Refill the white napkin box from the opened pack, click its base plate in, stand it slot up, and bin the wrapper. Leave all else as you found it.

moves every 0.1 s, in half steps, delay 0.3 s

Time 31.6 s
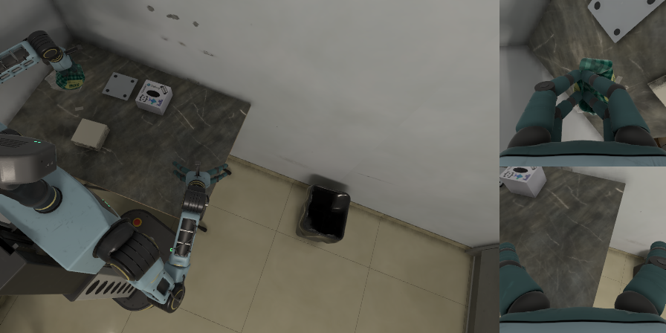C569 R476786356502564577600500498112t519407614i519593614m481593614r481407614e455779246 L344775454490594534545534417000t518504632i519491633m481493633r481507632e296725381

L455568567514520509500
L460570563513520506500
L467574561512520505500
L470574558512520505500
L476566548509516505500e571516549
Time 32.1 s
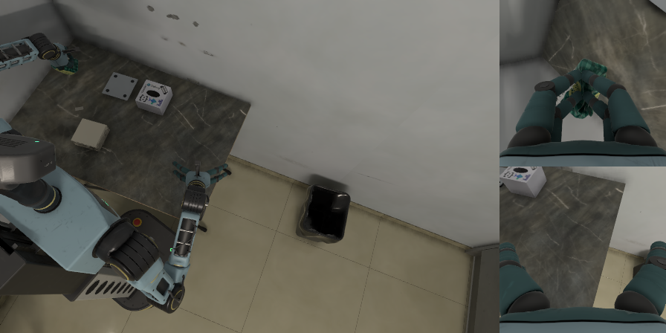C569 R476786356502564577600500498112t519407614i519593614m481593614r481407614e455778246 L331791474490589545523546414000t518504632i519491633m481493633r481507632e301709388

L482550534507514504500e587500549
L489524522506508502500e574488536
Le546492523
L498496506
hold
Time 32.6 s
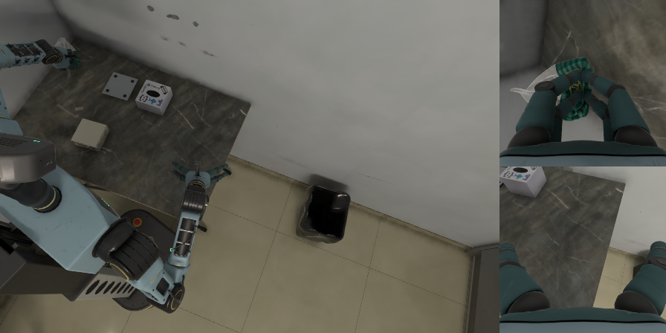C569 R476786356502564576600500498112t519407614i519593614m481593614r481407614e455778246 L325806485494586551511551415000t518504632i519491633m481493633r481507632e317708399

hold
hold
hold
hold
hold
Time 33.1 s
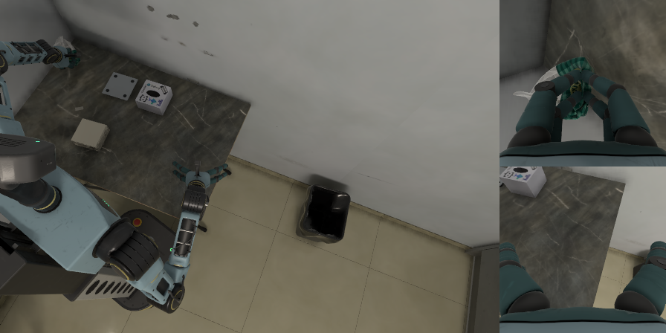C569 R476786356502564577600500498112t519407614i519593614m481593614r481407614e455778246 L324806487494585552510553416000t518504632i519491633m481493633r481507632e322707401

L501494496t500473483i500541470m500539470r500462471
L501492496t500492496i500522489m500520489r500481490
L501490496t500535505i500471504m500469504r500532505
L502488494t500578490i500425488m500424488r500574491
L502478491t500586480i500413479m500412477r500585481
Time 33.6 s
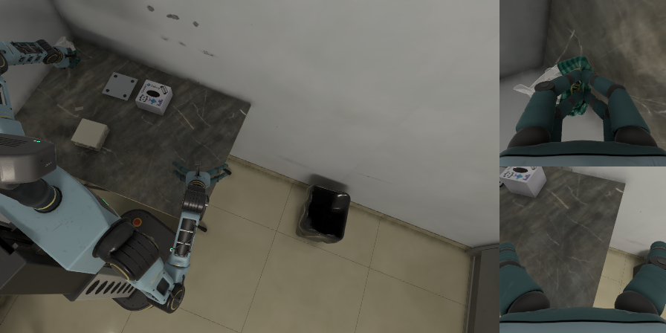C569 R476786356502564577600500498112t519407614i519593614m481593614r481407614e455778246 L324805487493585552510553416000t518504632i519491633m481493633r481507632e322707401

L500464487t500558477i500435476m500434475
L503434481t500525483m500468481r500533480
L502412476i500489491e479428472
L503410474m500497497
L501424477
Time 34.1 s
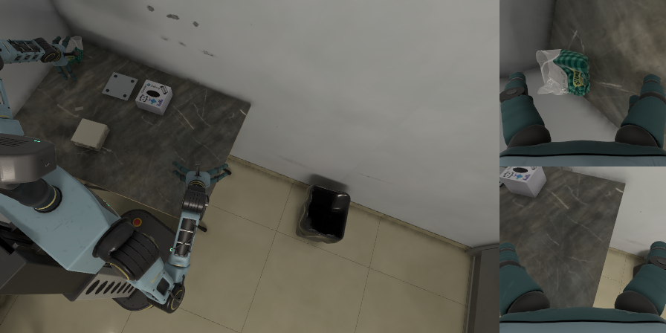C569 R476786356502564577600500498112t519407614i519593614m481593614r481407614e455778246 L324801486493585552510553416112t518590617i519412619m481412618r481586620e321703401

L502438486
L501442493
L501430496
L500418497
L500418497
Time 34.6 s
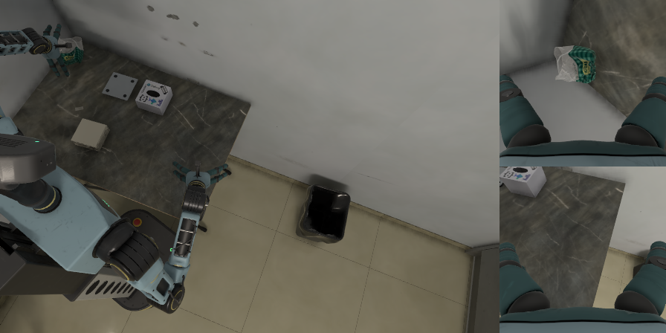C569 R476786356502564577600500498112t519407614i519593614m481593614r481407614e455778246 L325784482494585553510553416112t518595613i519405613m481408615r481594613e317690394

L500434497e494474479
L501460496e502482488
L501482498e504490495
Le501498498
hold
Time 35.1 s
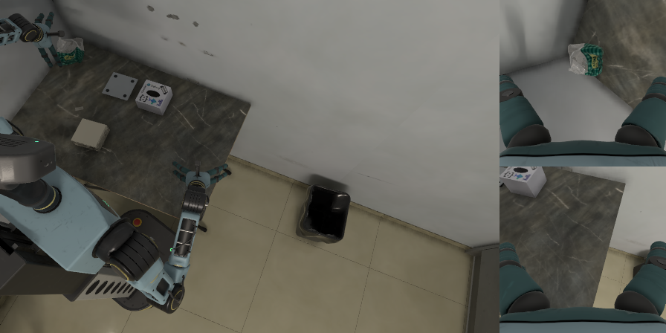C569 R476786356502564577600500498112t519407614i519593614m481593614r481407614e455778246 L325769481494585552510553416112t518595613i519405613m481408615r481594613e313684389

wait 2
L498498496
L495502496500498497500e488510498
L488508495498496493500e473526495
L481516495495496491500e457546493
L478526492493496486500e446562489
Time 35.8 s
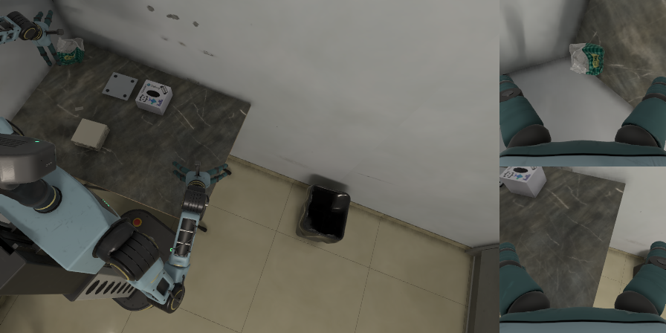C569 R476786356502564577600500498112t519407614i519593614m481593614r481407614e455778246 L325768481493585552510553416112t518595613i519405613m481408615r481594613e313683388

L481540489490496484500e444584490
L490554484488498480500e445602488
L505570481484500476500e455624491
Re502500501 L532582477482504472500e470640493
L563592472477508468500e491654498
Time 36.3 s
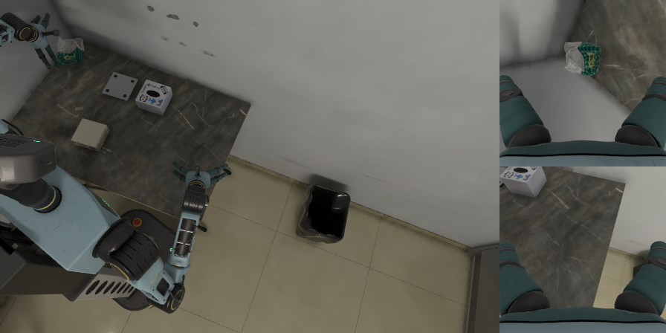C569 R476786356502564577600500498112t519407614i519593614m481593614r481407614e455778246 L321773481499587549517548414112t518595613i519405613m481408615r481594613e304693386

L602598468474514465500e520658507
L634596463473522464500e549658512
L671584457472528461500e577650517
L700568450474536460500e601636519
L718546444475540461500e618614520
